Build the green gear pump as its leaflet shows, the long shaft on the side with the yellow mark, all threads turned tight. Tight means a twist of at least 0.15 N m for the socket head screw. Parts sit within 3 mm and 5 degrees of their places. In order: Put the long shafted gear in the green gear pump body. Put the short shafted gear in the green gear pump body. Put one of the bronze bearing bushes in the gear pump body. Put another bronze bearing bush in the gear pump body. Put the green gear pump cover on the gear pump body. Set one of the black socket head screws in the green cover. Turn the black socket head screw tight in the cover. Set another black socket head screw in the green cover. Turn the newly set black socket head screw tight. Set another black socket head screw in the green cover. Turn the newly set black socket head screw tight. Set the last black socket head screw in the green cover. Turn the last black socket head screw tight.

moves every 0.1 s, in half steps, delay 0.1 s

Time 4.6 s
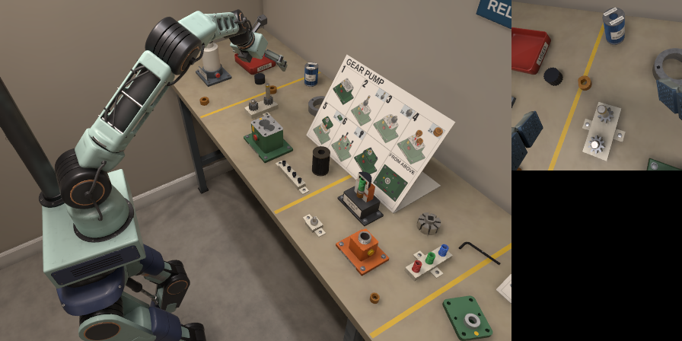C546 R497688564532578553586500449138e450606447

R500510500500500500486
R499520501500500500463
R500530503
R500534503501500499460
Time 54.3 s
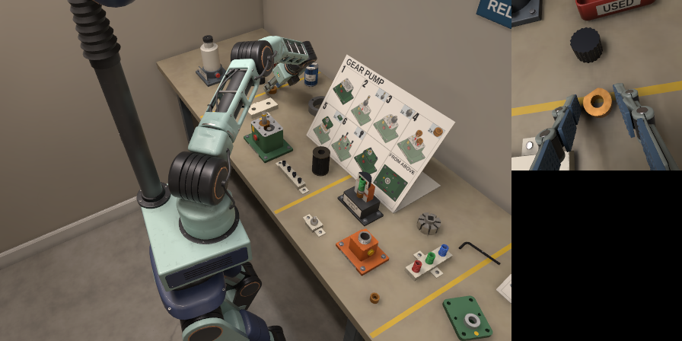C546 R504730592463576553582500557041e489639487

hold
hold
hold
hold
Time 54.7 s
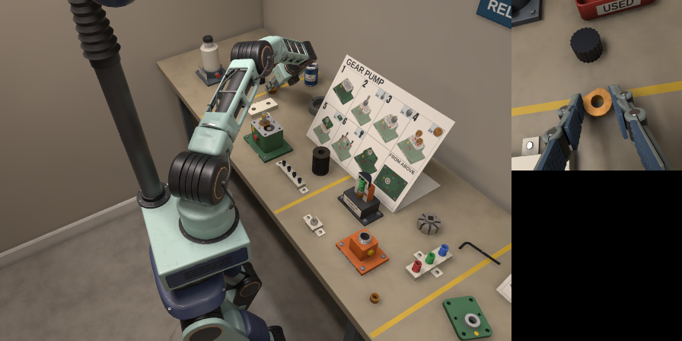C546 R504730592463576553582500557035e489639487

R500488500
R500474500
R500450500500504500500
R500430494500508500500
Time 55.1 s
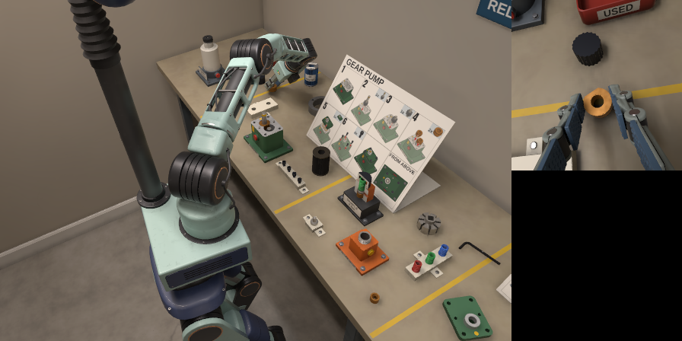C546 R504726592463576553582500557035e489637486

R498412484500510500500
R498404473500512500500
R498406459500512500500
R496412443499512501500
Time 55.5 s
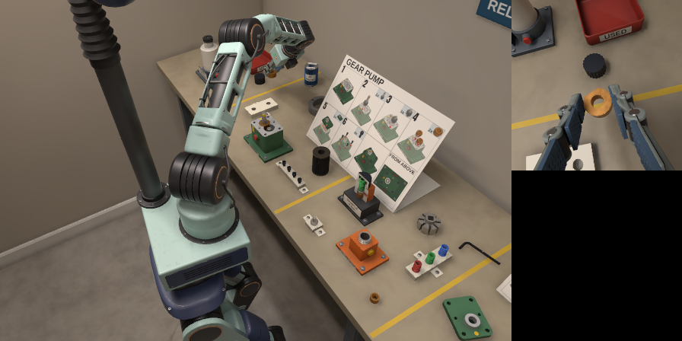C546 R504704586469576557588499548035e482616478

R498428428499510501500
R498440417499510501500
R497454405497512500500
R494468400497512500500
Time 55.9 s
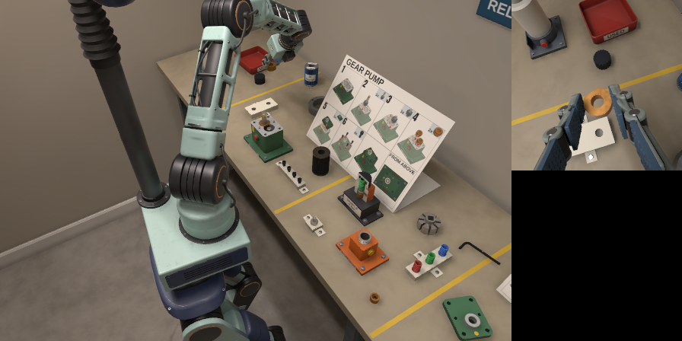C546 R503691572473576560591500541035e478601467

R494482397499512499500
R496492398500510500500
R496498395499510501500
R496500395497512500500
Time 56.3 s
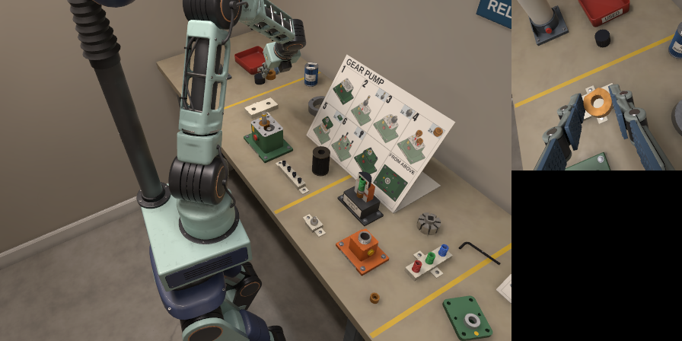C546 R502688549480575562595499532035e473586450

R496504395497512500500
R494506394497510500500
R497508397499510501500
R497514400499512501500
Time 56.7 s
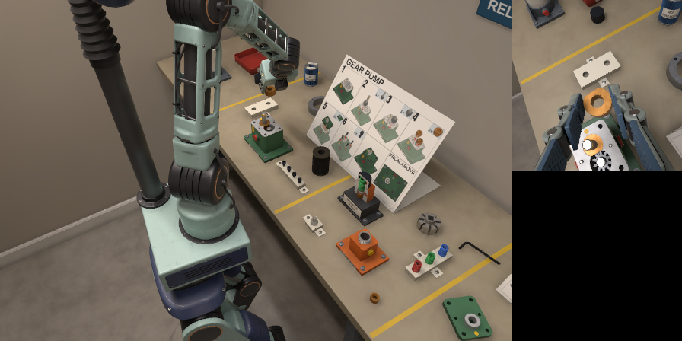C546 R501688526485576564597499523035e469578432

R496524410497512500500
R498530428497508500500
R499534458
R501528484500502500500
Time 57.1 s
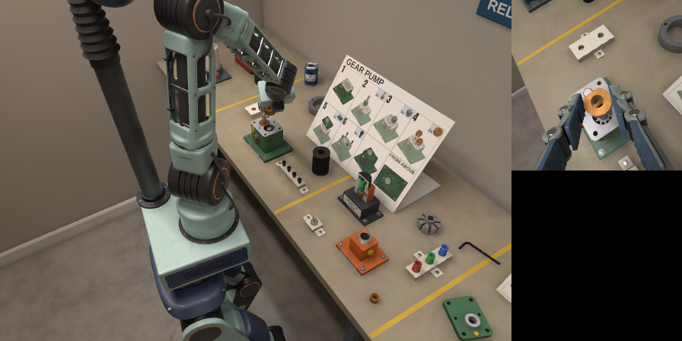C546 R500694507490576564599500515035e467575420

R501518499
hold
hold
hold
hold
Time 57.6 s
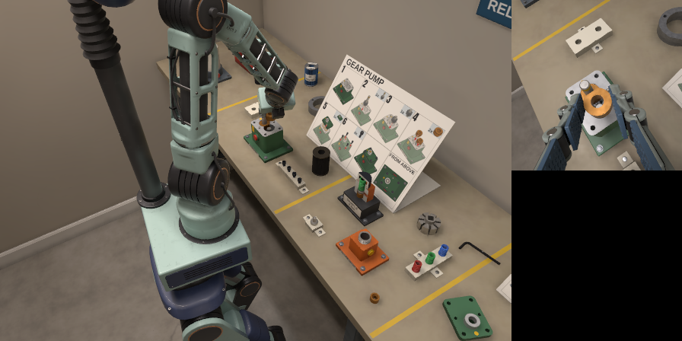C546 R500697507490576564599500515035e468575422

R493504507
R489510511501502501500
R492520509
R496526501
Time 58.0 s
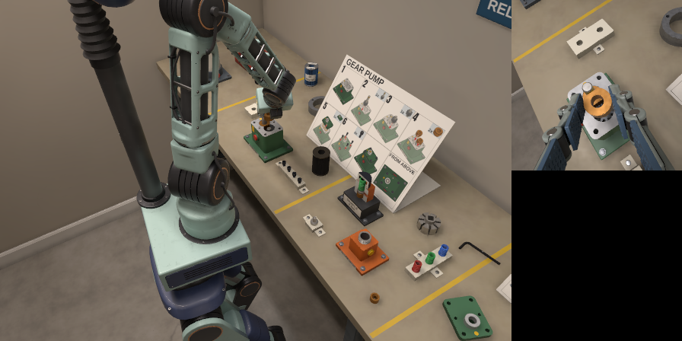C546 R498699509491576565599500514035e469576425

R500528500501500499500
R500530500e506510534
R500530500
R500528500
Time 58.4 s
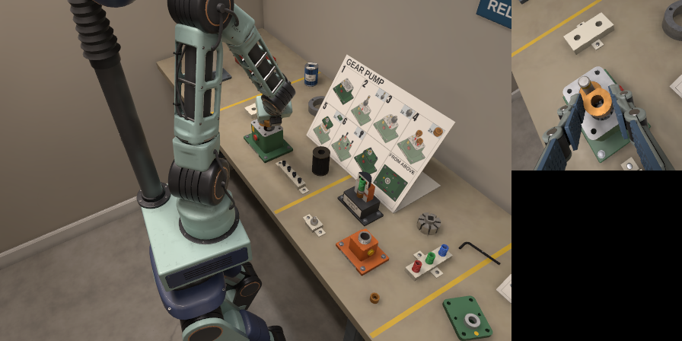C546 R498705509491575565599500514035e470577430

R501522499
R501516499
R500508500
hold
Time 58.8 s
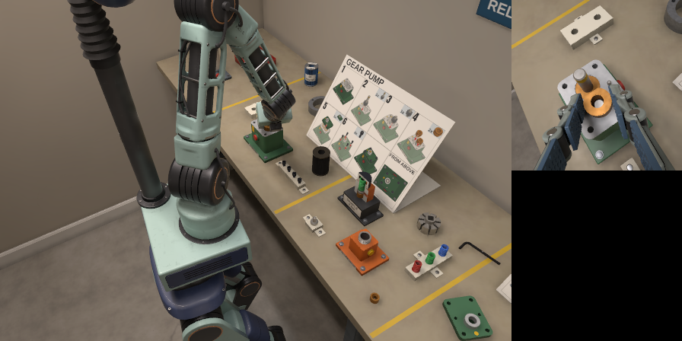C546 R498709509491575565599500514035e472580436

hold
R500500500500500500510
R500500500500500500507
hold
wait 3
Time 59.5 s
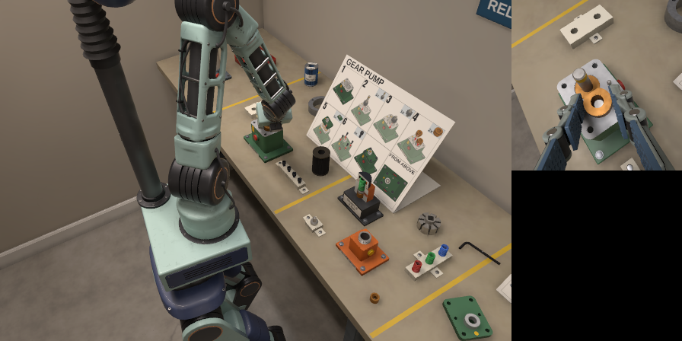C546 R498709509491575565599500514038e472580436

hold
hold
R500488500
R500472500
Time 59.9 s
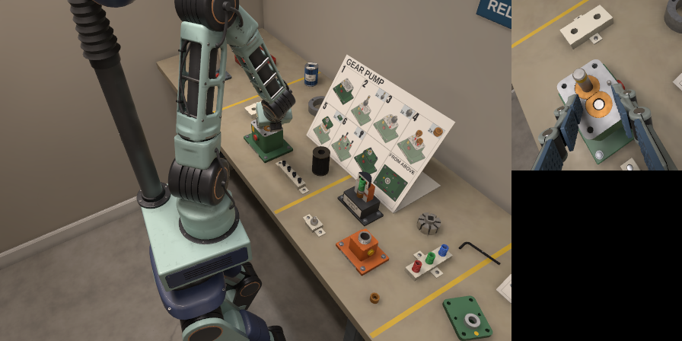C546 R498709509491575565599500514042e472580436

R500456500
R500446500
R500440500
R501440496500500500503
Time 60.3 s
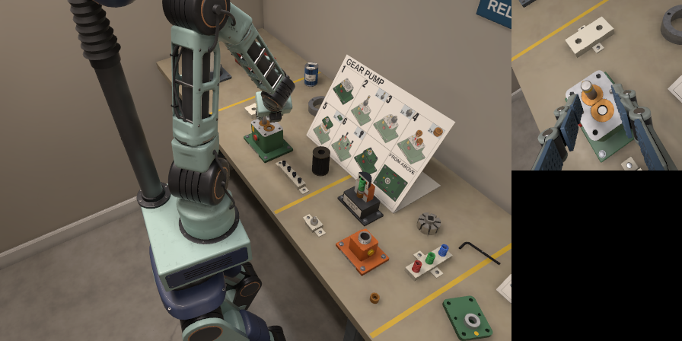C546 R498697509491575565599500514042e468575423

R511448489499504501500
R525456477499512501512
R546470458500520500500
R563480441500528500513
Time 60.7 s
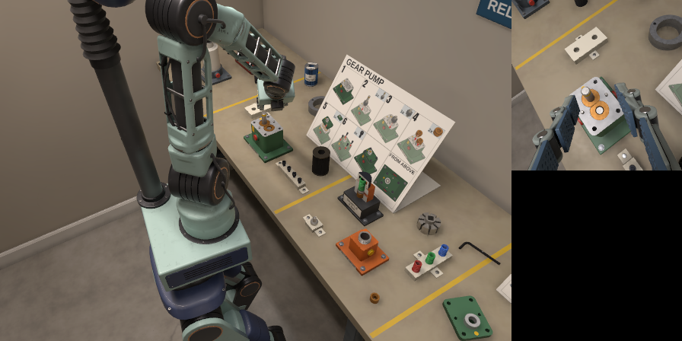C546 R504687503497576565600500505054e464573411

R571486433500532500500
R574488430500534500513
R578488428500536500500
R580488427500536500514
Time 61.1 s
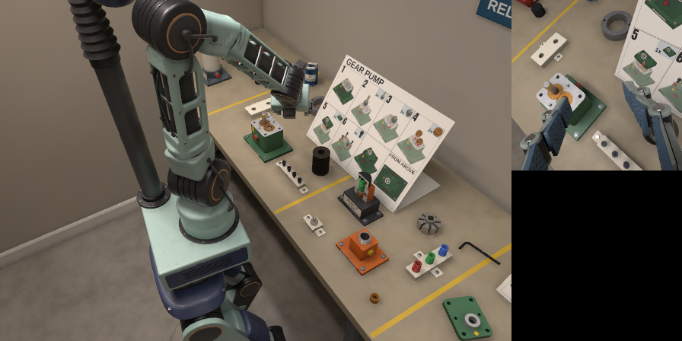C546 R518685490511575565599500483073e461573403

R580488427497536500500
R575490428497536500511
R567490437499532499500
R556492448499526499503
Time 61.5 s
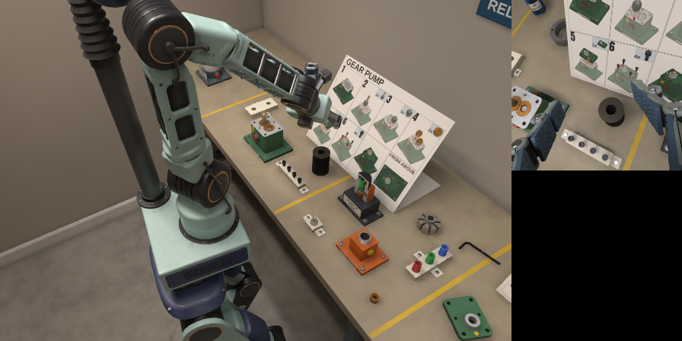C546 R537682472529575559589500455090e457574396

R539494466500518500500
R524498478500510500500
R510500490499504499500
hold
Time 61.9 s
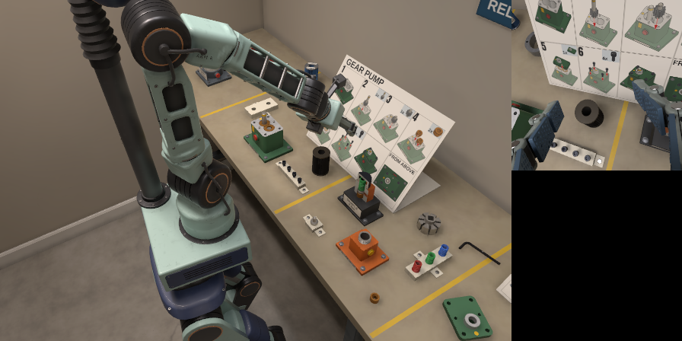C546 R542681466534575556585500448092e457574396

hold
hold
R501500501
R511498497500504500500
R535492492501516499500
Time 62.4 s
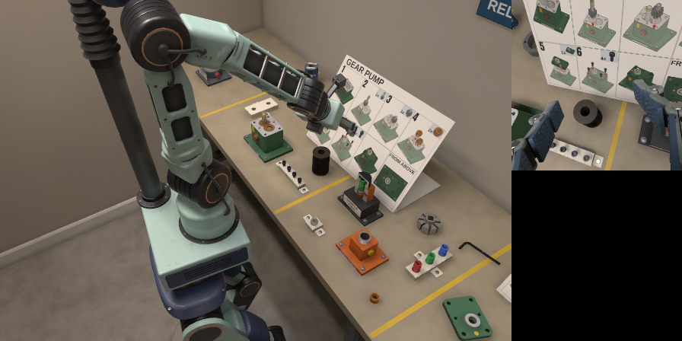C546 R543681466535575556585500447092e457574396

R570484482503530494500
R604478468506544491500
R631472446507560490500
R646468422508574489500
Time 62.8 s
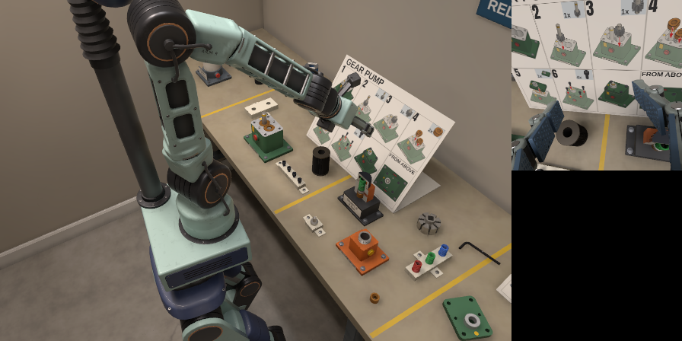C546 R557677462548573549572498431092e459573400

R650466395510584487500
R644472364511596489500
R621480341511602491500e557508542
R590494328513606496500e565512530
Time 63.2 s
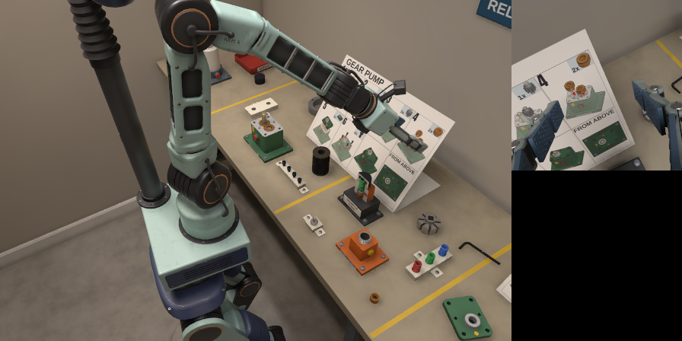C546 R588672440574566515519502402092e468574410

R551512321514606500500e571518525
R519528331511602503500e575522520
R492542353510596507500e581526512
R472554377510588513500e582530502
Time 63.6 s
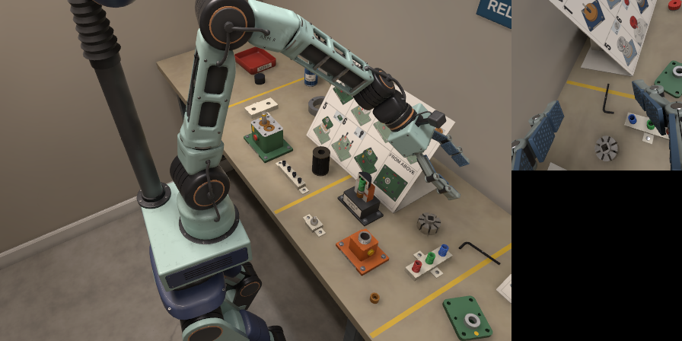C546 R601673403566567464444511418092e484577416

R455558406512578517500e576530493
R445556433512568520500e568530488
R450550460512554517500e554526485
R457540478510540515500e541522484
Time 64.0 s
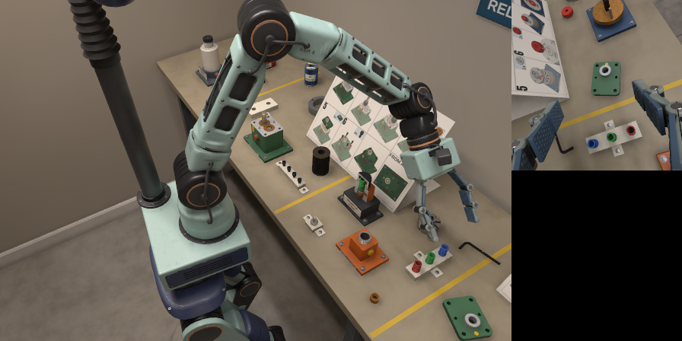C546 R592686381527577442406507465092e500584414

R467528488509528511500
R486512495506514506500
R496504499
hold
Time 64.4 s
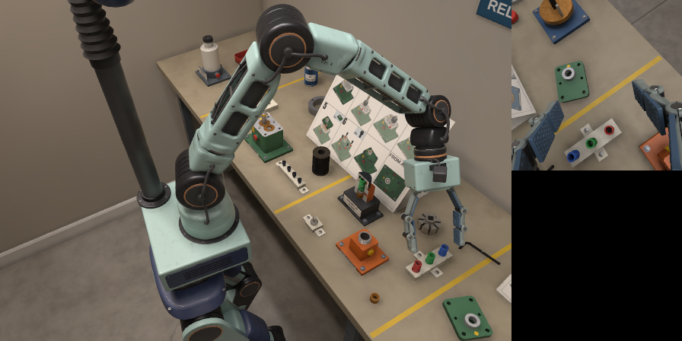C546 R586692377508582443401500487092e507587412

hold
R510506493
R520516483
R536532466
